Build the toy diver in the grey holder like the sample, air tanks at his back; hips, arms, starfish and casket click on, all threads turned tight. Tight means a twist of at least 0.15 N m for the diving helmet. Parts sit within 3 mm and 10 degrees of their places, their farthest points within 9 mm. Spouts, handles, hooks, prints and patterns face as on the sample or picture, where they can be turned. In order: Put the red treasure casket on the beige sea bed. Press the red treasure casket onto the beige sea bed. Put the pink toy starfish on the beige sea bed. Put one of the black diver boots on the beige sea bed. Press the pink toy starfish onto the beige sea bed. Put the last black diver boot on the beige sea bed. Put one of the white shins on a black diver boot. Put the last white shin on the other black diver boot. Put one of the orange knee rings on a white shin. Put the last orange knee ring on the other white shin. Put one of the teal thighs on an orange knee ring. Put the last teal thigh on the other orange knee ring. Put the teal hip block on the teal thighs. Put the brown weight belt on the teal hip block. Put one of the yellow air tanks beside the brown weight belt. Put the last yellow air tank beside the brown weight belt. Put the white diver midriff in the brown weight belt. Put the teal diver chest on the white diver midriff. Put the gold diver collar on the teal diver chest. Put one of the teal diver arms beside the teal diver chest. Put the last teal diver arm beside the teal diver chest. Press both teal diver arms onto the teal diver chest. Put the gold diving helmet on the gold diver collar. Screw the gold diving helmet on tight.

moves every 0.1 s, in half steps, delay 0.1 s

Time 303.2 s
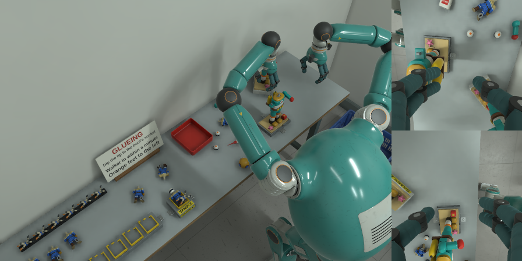C553 R621811559500600500566500425061t500460646i512538647m488539647e693769557 L569812550500600500434500575043t500531646i512470647m488470647e527772491

B499462500
B499462500
B499463500
B499464500
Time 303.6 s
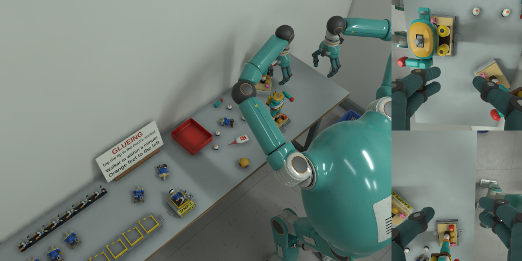C553 R635811567500600500566500425061t500460646i512538647m488539647e708769566 L584812558500600500434500575043t500531646i512470647m488470647e541772500

B499466500
B499468500
B499469500
B499471500
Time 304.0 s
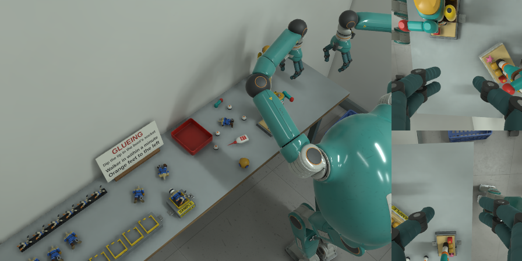C553 R650811576500600500566500425061t500460646i512538647m488539647e724769576 L598812567500600500434500575043t500531646i512470647m488470647e557772510

B499474500
B500478500
B500481500
B500484500
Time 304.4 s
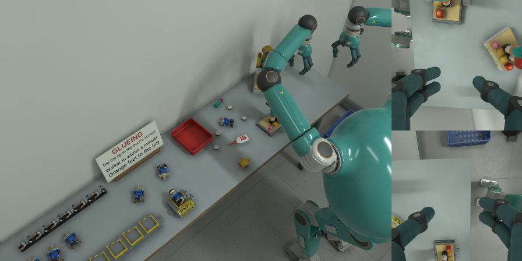C553 R660811582500600500566500425061t500460646i512538647m488539647e732769581 L608812573500600500434500575043t500531646i512470647m488470647e566772515

B499488500
B499491500
B500495500
hold
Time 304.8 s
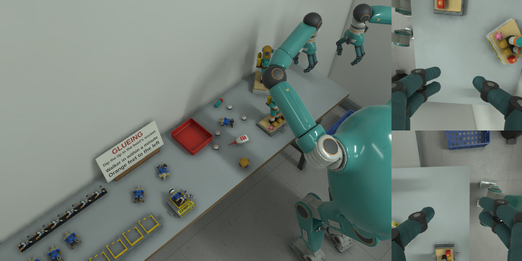C553 R664811584500600500566500425061t500460646i512538647m488539647e736769583 L612812575500600500434500575043t500531646i512470647m488470647e570772517

hold
hold
hold
hold
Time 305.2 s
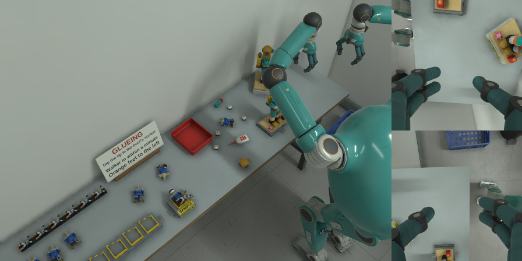C553 R664811584500600500566500425061t500460646i512538647m488539647e736769583 L612812575500600500434500575043t500531646i512470647m488470647e569772517

hold
hold
L490504500500494500500t500507500i500493500m500494500
L476510498500486500500t500513500i500488500m500488500
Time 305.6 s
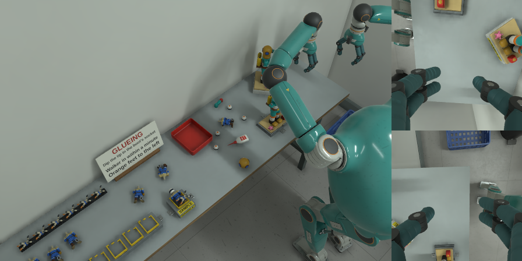C553 R664811584500600500566500425061t500460646i512538647m488539647e736769583 L612813575500600500433500574044t500531646i512470647m488470647e569772517

L452520497500474500500i500488500
L430530497500464500500t500507500
L412538497500452500500
L400542495500444500500
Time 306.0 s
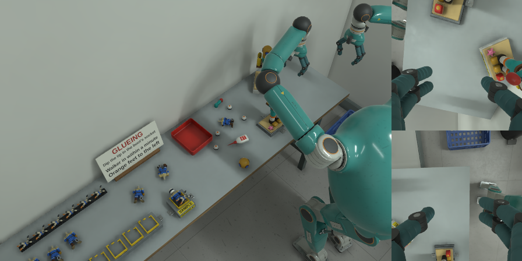C553 R664811585500600500566500425061t500460646i512538647m488539647e736769583 L597819575500600500415500553067t500543646i512458647m488459647e560775512

L394544496500442500500
L394544496500442500500
L394544496500442500500
L396544496500442500500
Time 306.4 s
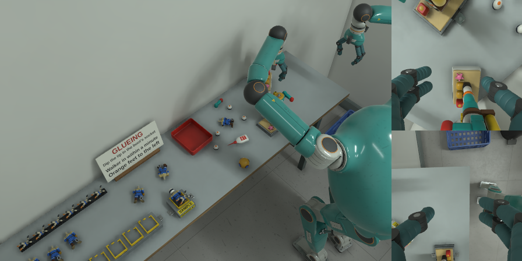C553 R664811584500600500566500425061t500460646i512538647m488539647e736769583 L574829573500600500401500511067t500543646i512458647m488458647e549781504

L394544496500442500500
L394544496500442500500
L396544494500442500500
L396546494500442500500
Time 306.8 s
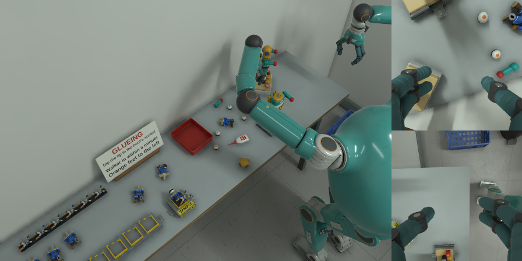C553 R664811585500600500566500425061t500460646i512538647m488539647e736769583 L550839572501600500406501466067t500543646i512458647m488458647e543786498

L396544496500442500500
L396542496500444502500
L408540495500450502500
L424532497500458502500
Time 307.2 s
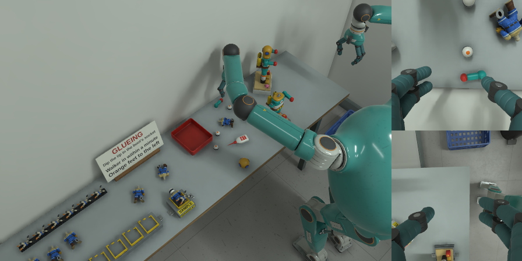C553 R664811585500600500566500425061t500460646i512538647m488539647e736769583 L528848571501600500428500430067t500543646i512458647m488458647e542792498

L448522499500472502500
L470514500500484500500
L486506500500492500500
hold
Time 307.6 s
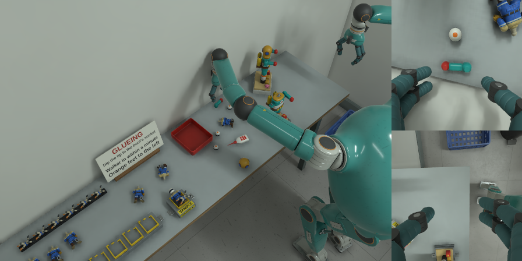C553 R664811585500600500566500425061t500460646i512538647m488539647e736769583 L520852570501600500440500420067t500543646i512458647m488458647e543794500

hold
L500500500
hold
L500504500
L500514500
L500530500502502500500
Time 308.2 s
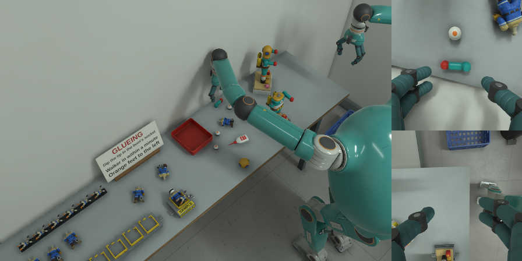C553 R664811584500600500566500425061t500460646i512538647m488539647e736769583 L520852570500600500440500420067t500543646i512458647m488458647e542794500

L500546500502504502500
L500552498
L500544500
L500532500
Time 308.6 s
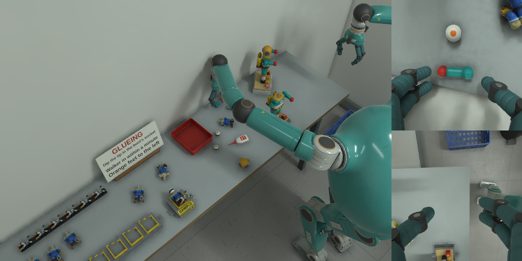C553 R664811584500600500566500425061t500460646i512538647m488539647e736769583 L520862570499600500439500421067t500543646i512458647m488458647e541800499

L500522500
L500514500
L500506500
hold
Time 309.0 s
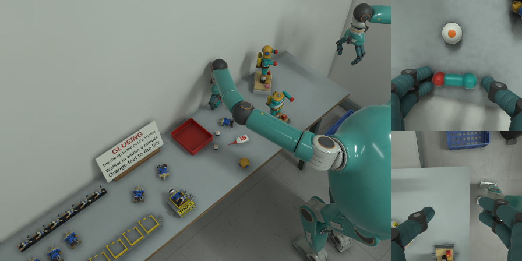C553 R664811584500600500566500425061t500460646i512538647m488539647e736769583 L520866570499600501438500421067t500543646i512458647m488458647e541801499

hold
Lt500495500i500505500m500505500
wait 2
Lt500495500i500505500m500505500
Lt500495500i500505500m500505500
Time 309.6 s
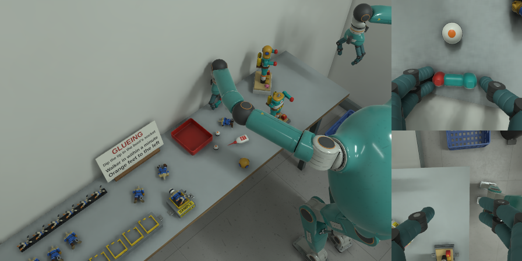C553 R664811584500600500566500425061t500460646i512538647m488539647e736769583 L520866570499600501439500421060t500539646i512462647m488462647e541801499

Lt500495500i500505500m500505500
Lt500495500i500505500m500505500
Lt500495500i500505500m500505500
Lt500500499i500501500m500506500
Lt500497499i500502499m500502499
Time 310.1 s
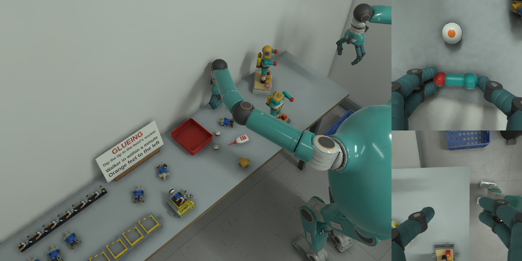C553 R664811584500600500566500425061t500460646i512538647m488539647e736769583 L520866570499600501439500421053t500537646i512466647m488467647e541801499

Lt500492498i500505499m500504499
Lt500487498i500507499m500506499
L500496500i500508499m500507499
L500486500i500509499m500508499
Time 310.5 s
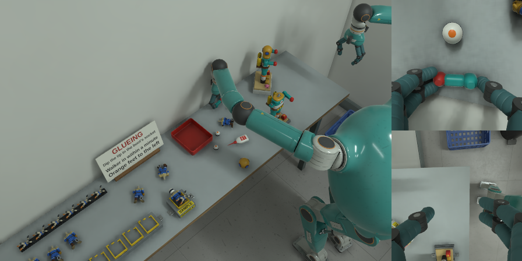C553 R664811584500600500566500425061t500460646i512538647m488539647e736769583 L520866570499600501439500421051t500535645i512466646m488467647e541801499

L500468500m500509498
L500450500
L500446500
L500456500
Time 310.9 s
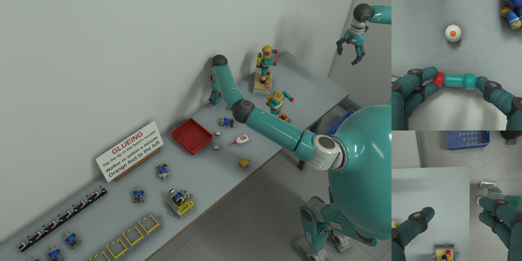C553 R664811584500600500566500425061t500460646i512538647m488539647e736769583 L520858570499600501438500421050t500534645i512466646m488468646e541798498

L500474500
hold
L500498500
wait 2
L504496488500508500500
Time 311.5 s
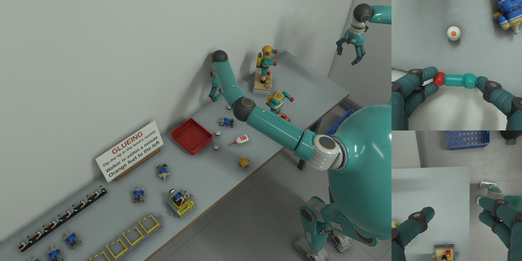C553 R664811584500600500566500425061t500460646i512538647m488539647e736769583 L520853570499600501439500421050t500534645i512466646m488468646e542795498

L508490472500516500500e480482468
L511480446500528500500
L519470422498540500500
L523464404498552500500
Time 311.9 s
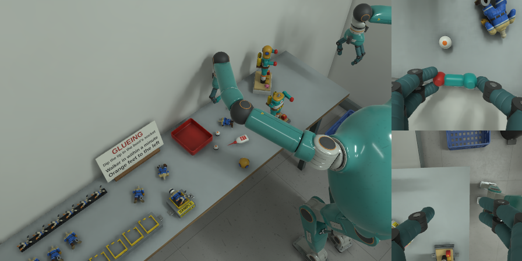C553 R664811585500600500566500425061t500460646i512538647m488539647e736769583 L522850562499600501426500432050t500534645i512466646m488468646e535790485

L526458394500560498500
L536454391500564498500
L551452399498568500500
L569448415498574500500
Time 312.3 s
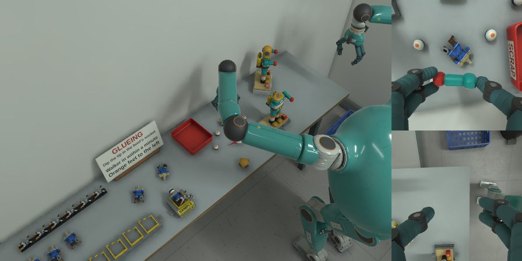C553 R664811584500600500566500425061t500460646i512538647m488539647e736769583 L529841539499600501404499472050t500534645i512466646m488468646e530785461

L585446435498576498500
L599446459498574498500e506476478
L608448480498572498500e508474512
L614452498498568500500e509478540
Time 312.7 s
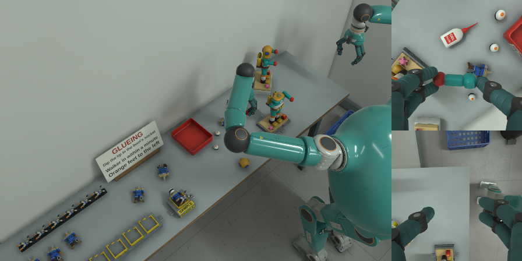C553 R664811584500600500566500425061t500460646i512538647m488539647e736769583 L549829526499600501404499527050t500534645i512466646m488468646e531780455

L614456510498562500500e513474558
L604462512498554498500e515476562
L588468511498546498500
L562476507498534498500
